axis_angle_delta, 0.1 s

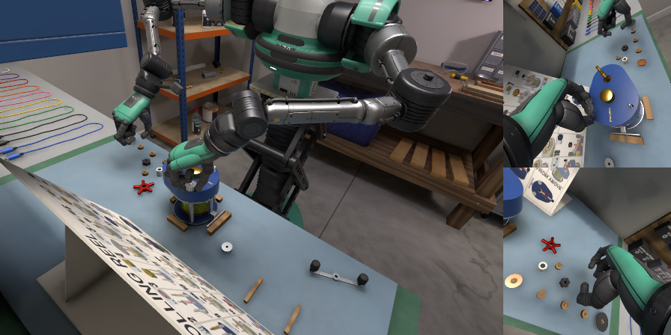R 492 -233 94, 1 0 -100, 100 -1 1, 19, tips 17 24 106, 17 71 107, 7 43 74, -10 40 66, -21 39 59. L 561 55 148, 0 -1 -100, -43 90 -1, 17, tips 14 -32 124, 23 -64 125, 7 -63 125, -10 -40 62, -21 -40 56. Base. Camera 857 358 525, -70 -38 -60, -56 82 12

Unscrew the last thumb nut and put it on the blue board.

right position: 0.0 -0.1 0.0; gripper: 1.8; thumb: 0.0 0.1 0.1; index: 0.0 0.0 0.0; middle: 0.0 0.0 0.0; ring: 0.0 0.0 0.0; little: 0.0 0.0 0.0
left position: -0.1 -0.2 0.1; rotation: -0.02 -0.03 1.00 20.5; gripper: 0.2; thumb: 0.3 -1.2 -0.3; index: -0.1 0.4 -0.1; middle: 0.0 0.6 -0.2; ring: 0.0 0.0 -0.3; little: 0.0 0.0 -0.1
base: 0.0 0.0 0.0
